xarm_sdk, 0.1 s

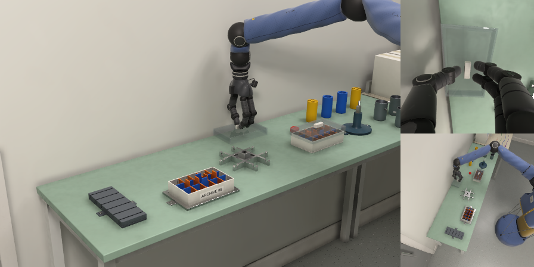R 906 -528 56, -4 1 -100, -90 43 4, 24, tips 0 -24 177, 15 23 178, -15 23 178. Base. Camera 29 1232 794, 48 -79 -37, -86 -52 -1
arm.set_servo_cartesian([905.9, -528.1, 56.1, 177.9, -0.3, -115.4])
arm.set_gripper_position(136)
arm.move_thumb(0.0, -24.1, 176.7)
arm.move_index(15.2, 23.0, 177.8)
arm.move_middle(-15.2, 22.7, 177.8)
base.move(0.0, 0.0, 0.0)

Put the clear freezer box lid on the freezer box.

arm.set_servo_cartesian([906.7, -526.9, 54.2, 177.9, -0.3, -115.3])
arm.set_gripper_position(107)
arm.move_thumb(0.0, -19.1, 176.8)
arm.move_index(15.2, 19.0, 177.8)
arm.move_middle(-15.2, 18.7, 177.8)
base.move(-0.1, -0.1, 0.0)
